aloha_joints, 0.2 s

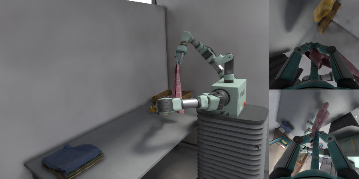R joints 136 22 -82 69 -95 126 3, 438 -49 1292, 14 38 -91, -94 -23 -24, 0, tips 0 -5 147, 9 3 149, 2 5 144. L joints 104 60 -121 127 -44 6 4, 451 89 922, 31 -87 -38, 89 12 44, 0, tips 0 8 148, 6 -4 149, -8 -4 148. Torso joints 254. Base. Camera -325 1475 1492, 62 -75 -24, -78 -62 -8
[1.806, 1.046, -2.120, 2.217, -0.772, 0.097, 0.076, 0.00, 0.000, 0.008, 0.148, 0.006, -0.004, 0.149, -0.008, -0.004, 0.148, 2.373, 0.377, -1.423, 1.208, -1.652, 2.207, 0.055, 0.00, 0.000, -0.005, 0.147, 0.009, 0.003, 0.149, 0.002, 0.005, 0.144, 0.254, 0.000, 0.000, 0.000]

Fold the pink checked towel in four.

[1.872, 1.127, -2.110, 2.174, -0.808, 0.325, 0.012, 0.40, 0.000, -0.028, 0.119, -0.036, 0.021, 0.102, 0.035, 0.020, 0.103, 2.320, 0.411, -1.387, 1.295, -1.640, 2.153, 0.156, 0.39, 0.000, 0.031, 0.118, -0.034, -0.019, 0.103, 0.033, -0.019, 0.107, 0.254, 0.000, 0.000, 0.000]
